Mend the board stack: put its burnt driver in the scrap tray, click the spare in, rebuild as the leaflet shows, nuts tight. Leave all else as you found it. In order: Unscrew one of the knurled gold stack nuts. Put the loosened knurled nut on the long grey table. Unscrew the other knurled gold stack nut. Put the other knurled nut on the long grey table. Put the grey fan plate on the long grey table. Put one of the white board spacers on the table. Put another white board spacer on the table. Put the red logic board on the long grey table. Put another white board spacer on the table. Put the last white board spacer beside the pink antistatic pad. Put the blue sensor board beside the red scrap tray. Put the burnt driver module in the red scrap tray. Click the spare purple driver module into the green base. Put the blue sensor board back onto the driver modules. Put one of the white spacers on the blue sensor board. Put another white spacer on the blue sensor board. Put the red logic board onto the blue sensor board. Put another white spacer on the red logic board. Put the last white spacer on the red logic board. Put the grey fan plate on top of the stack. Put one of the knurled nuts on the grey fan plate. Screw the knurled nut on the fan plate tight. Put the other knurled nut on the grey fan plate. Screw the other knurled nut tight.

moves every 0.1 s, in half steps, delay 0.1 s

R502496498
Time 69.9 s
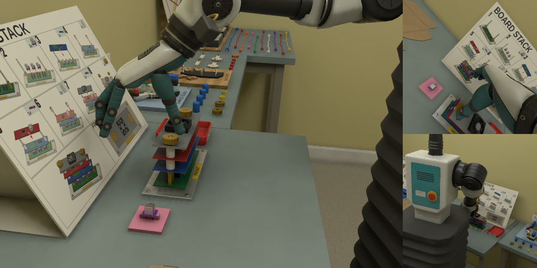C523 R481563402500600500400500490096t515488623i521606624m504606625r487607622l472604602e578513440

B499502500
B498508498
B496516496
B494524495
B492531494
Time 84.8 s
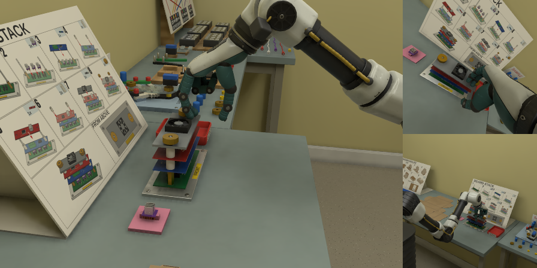C523 R507566430500600500401500516041t515517624i524576625m507571624r490540566l478539560e599556411

R496496529m499507501
R495500527500502500500m499509502
R499502523m499511503
R499502525i498503501m499513504
R497502527i498506501m499513503
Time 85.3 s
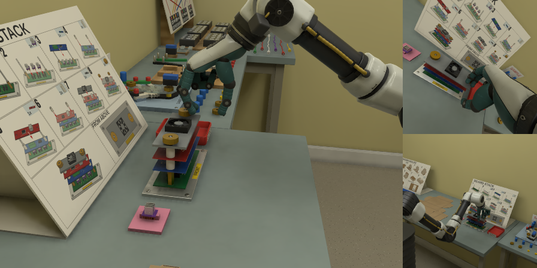C523 R507565435500600499401500515038t515517624i525570624m506571624r490540566l478539560e599554416

R492502522i498510502m500511502
R491502516i499513502m501500500
R482502514i500516502m501495499
R475502509i501517502
R474504501i501517501m500496499
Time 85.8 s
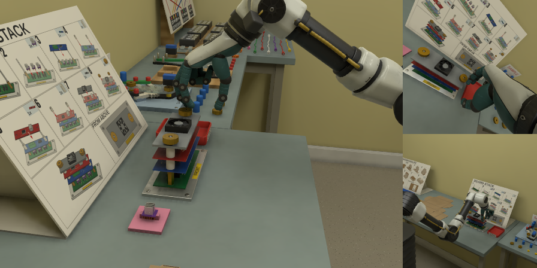C523 R505565442500600500401500516044t515517624i522573625m506579626r490540566l478539560e598552419

R480498494i501506500
R493494485i501496500
R501492475i501492500
R506496470
R508496470i500496500
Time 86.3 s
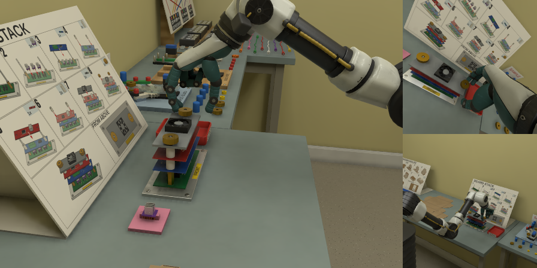C523 R501566438500600500401500516046t515517624i524580626m506577625r490540566l478539560e595550416

R507498472i500495499
R505498474i499494499
R505498474i499494499m501496499
R505498476i499495500m501493499
R508498478i500499500m501490499
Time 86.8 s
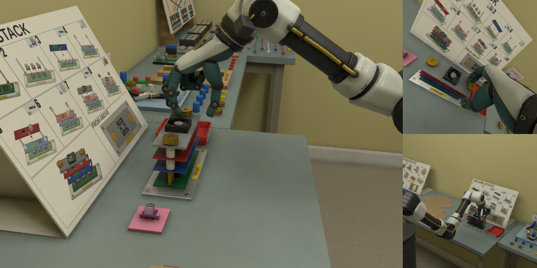C523 R501566433500600500401500517047t515517624i523575625m506584626r490540566l478539560e595552412

R512498481i500501500m500488498
R521498483m500488498
R526498487i500502500m499488498
R527498492m499490498
R520498500m499497499
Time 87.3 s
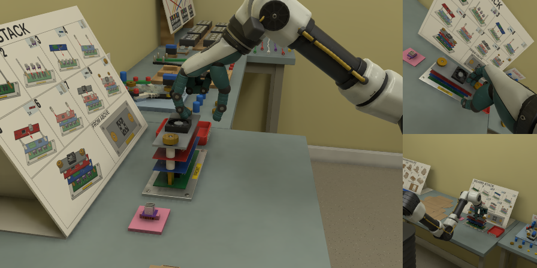C523 R505566429500600500401500516041t515517624i523576625m507571624r490540566l478539560e597555409

R511496512m500504501
R504496522m500506501
R499496527m500506501
R496498529m499507502
R496500529m499510503
